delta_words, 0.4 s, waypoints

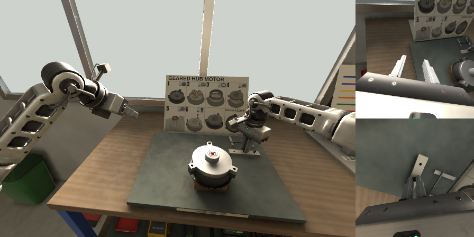R 273 393 428, 0 100 0, -47 0 88, 8. L -169 227 425, 34 71 62, 88 0 -48, 44. Base. Camera 442, 0 51 86, 100 0 0

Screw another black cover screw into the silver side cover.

R left 4 up 33 near 6 cw 1 close 8 L tipaway 0 B500500500
